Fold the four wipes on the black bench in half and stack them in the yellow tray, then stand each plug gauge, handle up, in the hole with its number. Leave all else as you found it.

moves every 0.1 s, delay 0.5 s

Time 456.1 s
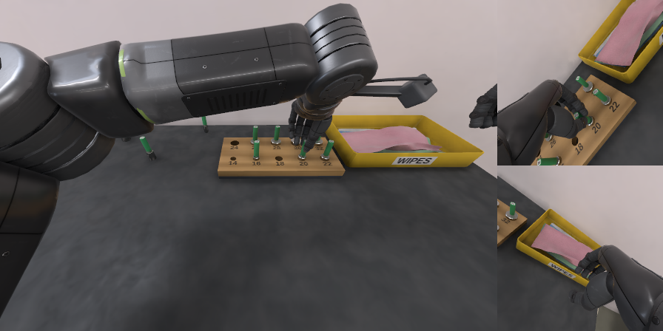C543 R603535312500600500505500600031t515524624i521570625m504570625r487571622l472572609e631536235 L534556329499600506465505406002t513462624i521448625m503441626r487450621l473448609e448517285 E500522

Lt500501500i500498500m500498500r500498500l500498500
Lt500502499i500496500m500498499r500497500l500497500
Li500496500m500498499r500496500l500496500
Lt500508500i500488500m500493499r500489500l498489500
Lt501507501i500489501m500495500r500491500l500488500
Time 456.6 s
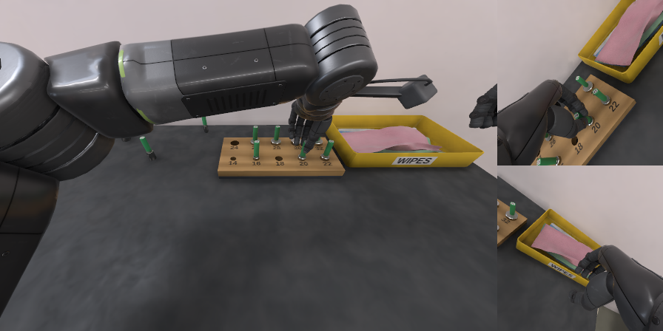C543 R603535312500600500505500600031t515524624i521570625m504570625r487571622l472572609e631536235 L534556329499600506465505406004t514464624i521449625m503440626r487449621l473448609e447517285 E500522

Lt501506501r500491500l500490500
Lr500494500
L499498499i500499500
L499496499
L499492499
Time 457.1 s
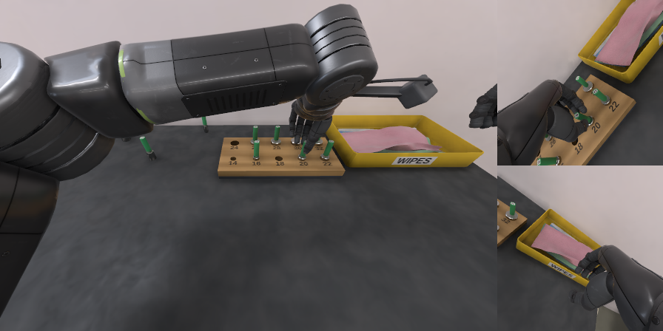C543 R603535312500600500505500600031t515524624i521570625m504570625r487571622l472572609e631536235 L534556329499600506465505406016t514469623i521439625m503434625r487441621l472439609e448517285 E500522

L499487499
L499484499
L499484499
L499485499
L498487499
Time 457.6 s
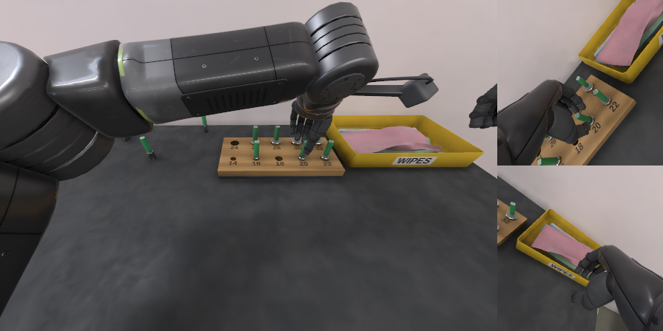C543 R603535312500600500505500600031t515524624i521570625m504570625r487571622l472572609e631536235 L534556329499600506465505406024t514473624i521434625m503433625r487433621l472432609e448517285 E500522

L498491499
hold
hold
hold
L486496501498498499500e491497499
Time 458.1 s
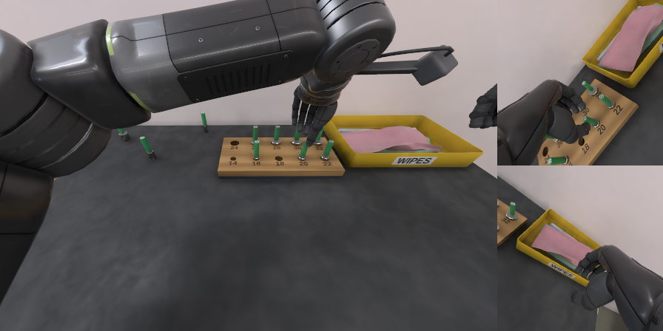C543 R603535312500600500505500600031t515524624i521570625m504570625r487571622l472572609e631536235 L534549329499600506465505406024t514473624i521434625m503433625r487433621l472432609e449514284 E500522

L472494503497496499500
L462492505496495499500
L461493503496496500500
L459495503497496500500
L454496503499496500500
L450498503499495500500e461502495
